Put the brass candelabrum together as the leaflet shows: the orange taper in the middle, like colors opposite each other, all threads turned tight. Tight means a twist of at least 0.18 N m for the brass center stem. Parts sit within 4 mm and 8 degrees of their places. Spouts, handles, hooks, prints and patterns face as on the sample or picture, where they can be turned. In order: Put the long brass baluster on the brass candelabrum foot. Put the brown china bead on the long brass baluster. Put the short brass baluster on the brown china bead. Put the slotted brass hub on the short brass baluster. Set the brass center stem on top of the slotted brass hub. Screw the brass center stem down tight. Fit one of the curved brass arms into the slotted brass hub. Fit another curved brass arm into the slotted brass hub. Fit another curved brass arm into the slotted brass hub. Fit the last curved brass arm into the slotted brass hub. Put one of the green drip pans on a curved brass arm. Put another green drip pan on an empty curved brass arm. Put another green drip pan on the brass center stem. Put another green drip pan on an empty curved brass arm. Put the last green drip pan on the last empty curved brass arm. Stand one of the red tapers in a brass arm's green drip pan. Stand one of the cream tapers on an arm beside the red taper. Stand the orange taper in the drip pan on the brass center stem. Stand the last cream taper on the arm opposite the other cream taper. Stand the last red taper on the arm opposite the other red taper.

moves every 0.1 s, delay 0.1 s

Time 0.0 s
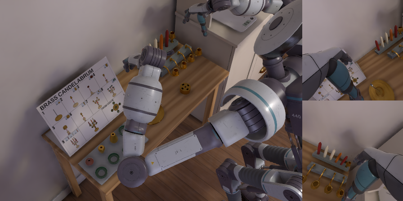C552 R557805607499600501433499575119t521486652i530630654m506630655e676790626 L486799514499600499567500425119t522514652i530370654m506370654e484806400

hold
R500498500 L500498500
R500494500e496504498 L500494500e500494500
R500488500e495505496 L500489500e501488499
R500484500e495500495 L500483500e501484499
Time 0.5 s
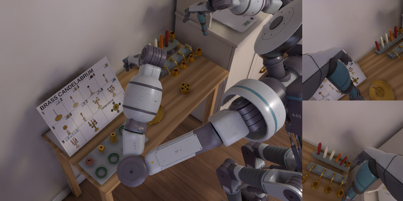C552 R557803607499600501433499574119t521486652i530630654m506630655e676791626 L486797514499600500567500425119t522514652i530370654m506370654e484806400

R500479500e495494495 L500479500e501481500
R500475500501500500500e494490495 L500475500e500478500
R500471500e493487496 L500472500e500476502
R500473499e495486496 L500473500501500501500e500477501
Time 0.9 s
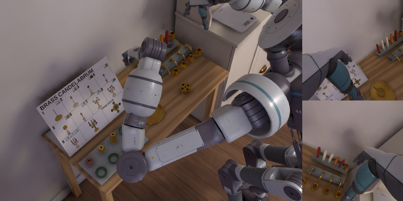C552 R557792607499600501433498575119t521486652i530630654m506630655e673788624 L486787514499600500567500425119t522514652i530370654m506370654e484797400

R500476500e497485496 L500476500e501478500
R500479500e498485496 L501478499e501479499
R500479500e499484496 L500480500e502479499
R500479500e500483496 L500479500e502478499
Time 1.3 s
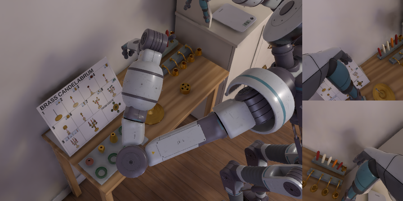C552 R557781607499600501433498575119t521486652i530630654m506630655e671782622 L486776514498600500567501425119t522514652i530370654m506370654e484787400

R500477500500500501500e500482496 L500477500e502477499
R500477499e499483495 L500477500e502477500
R500479500e500482495 L500479500e503478498
R500479500501500500500e501481495 L500479500e503478498
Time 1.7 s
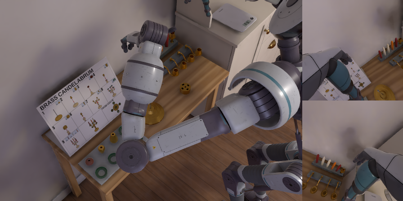C552 R557771607498600501433498575119t521486652i530630654m506630655e671774620 L486766514498600500567501425119t522514652i530370654m506370654e485777400

R500479500e500481494 L501478500e503478498
R500478500e501480494 L501478500e504477497
R500478499e502480493 L500478500e505477497
R500478499e502480492 L500478500e506476496
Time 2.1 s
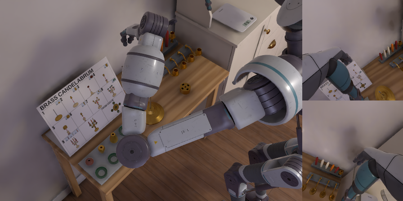C552 R557761607498600502433497575119t521486652i530630654m506630655e671765618 L486757514498600500567501425119t522514652i530370654m506370654e486767400

R500479500e503480491 L500479500e506476495
R500480500e503481490 L500480500e507477496
R500483500e504482489 L500482500e508479496
R500487500e505484487 L500486500e509480494
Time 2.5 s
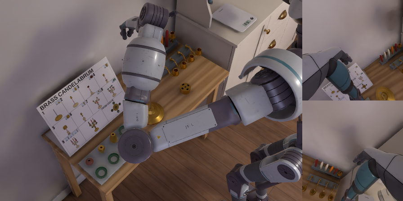C552 R557752607498600502433497575119t521486652i530630654m506630655e672757614 L486747514499600501567501425119t522514652i530370654m506370654e489756398

R500494500499500499500e505490487 L500493500e509485494
R500500500e501500490 L500499501499500499500e506494498
R499505501e498507495 L499504501
Re498506499
